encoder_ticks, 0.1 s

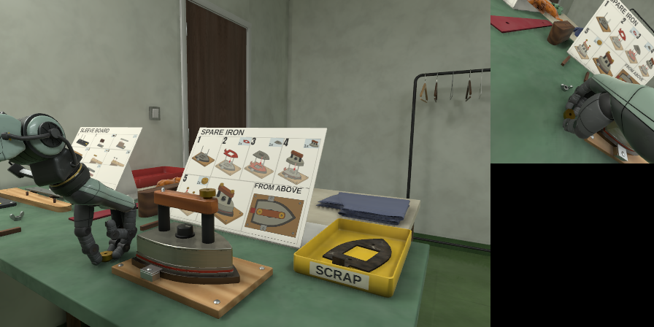R joints -9 0 89 -12 -54 20, 580 62 859, 0 0 -100, 99 -13 0, 17, tips 20 36 148, 31 75 149, 8 71 149, -13 48 76. Torso joints 823. Base. Camera 165 -450 1108, 89 44 -12, 44 -90 0
1946,2051,3059,1909,1435,2279,17,20,36,148,31,75,149,8,71,149,-13,48,76,823,0,0,2048

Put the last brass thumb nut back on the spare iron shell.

1951,2049,3074,1926,1428,2249,2,22,53,142,30,67,147,7,62,146,-13,48,73,823,0,0,2048
